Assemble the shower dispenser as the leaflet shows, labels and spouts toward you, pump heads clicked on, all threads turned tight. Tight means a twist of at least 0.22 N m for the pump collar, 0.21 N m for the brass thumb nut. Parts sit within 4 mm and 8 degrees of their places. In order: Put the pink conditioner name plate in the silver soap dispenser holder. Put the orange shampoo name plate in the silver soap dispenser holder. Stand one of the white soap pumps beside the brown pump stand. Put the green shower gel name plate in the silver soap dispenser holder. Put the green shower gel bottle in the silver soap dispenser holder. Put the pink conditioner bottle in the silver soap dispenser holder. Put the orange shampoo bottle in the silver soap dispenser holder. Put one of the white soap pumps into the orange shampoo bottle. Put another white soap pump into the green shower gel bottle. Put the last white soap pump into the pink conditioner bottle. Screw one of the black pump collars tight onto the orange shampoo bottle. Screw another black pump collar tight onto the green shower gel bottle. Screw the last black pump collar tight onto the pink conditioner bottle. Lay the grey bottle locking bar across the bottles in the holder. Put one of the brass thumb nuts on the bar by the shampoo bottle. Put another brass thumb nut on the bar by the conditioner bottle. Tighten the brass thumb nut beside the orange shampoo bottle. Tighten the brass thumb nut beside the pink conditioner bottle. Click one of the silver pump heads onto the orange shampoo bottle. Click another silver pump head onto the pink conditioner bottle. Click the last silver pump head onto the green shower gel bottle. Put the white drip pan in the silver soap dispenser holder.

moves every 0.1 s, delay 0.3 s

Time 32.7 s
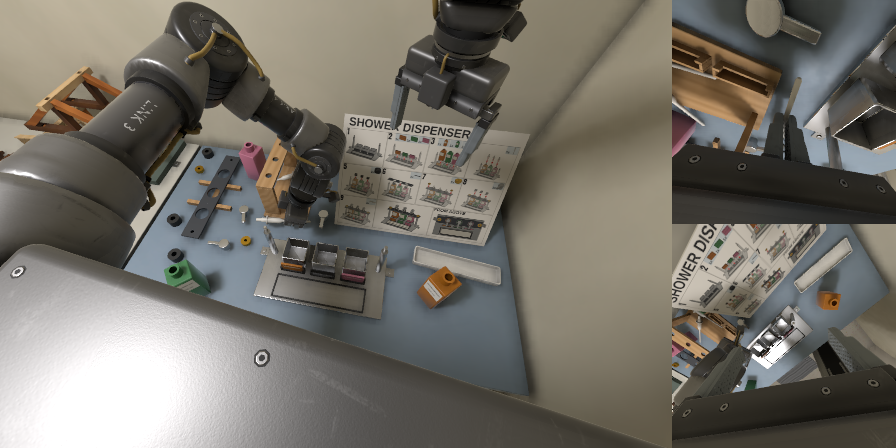C558 R537571337500600500572500431110e583489295 L468659355461592507490504401004e454548355

L500504500e497506500
hold
hold
hold
L500500500500500500511
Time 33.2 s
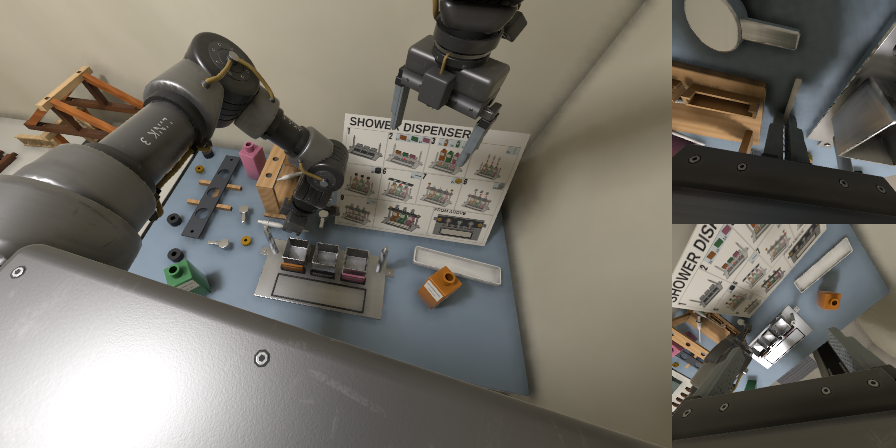C558 R537570337500600500572500431110e584488295 L467664354459591508480500402004e457556354

hold
L500500500
hold
hold
hold
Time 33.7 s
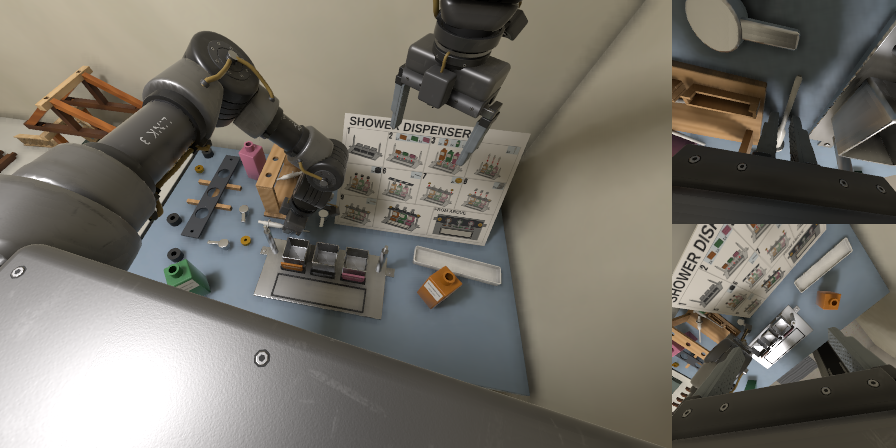C558 R537570337500600500572500431110e583488295 L467664355459591508480500402015e456556354

L500497500
L500484500500500499500
L499468499500500497500
L494454499498500490500
L485449497496500483500
L468458495496500479500
L455472492496500478500
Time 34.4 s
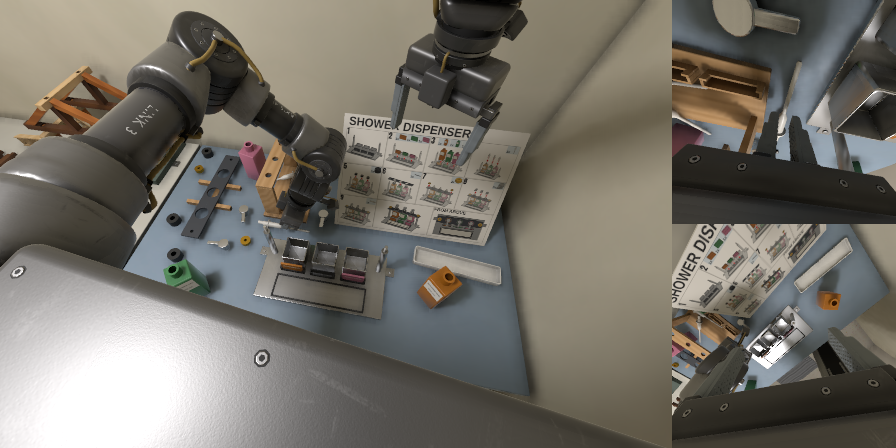C558 R537570337500600500572500431110e583488295 L466655354462592508480500402015e453550355

L455486492496500481500e396498471
L463492494497500485500e416508467
L479496497498500492500
hold
L502499500
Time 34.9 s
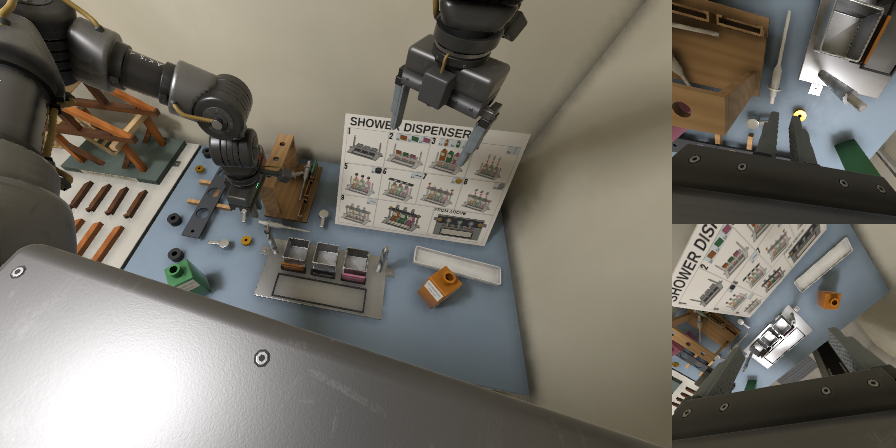C558 R537571337500600500572500431110e584488295 L450640352495600501480500402015e407536350

hold
hold
hold
L498500500
L499500500
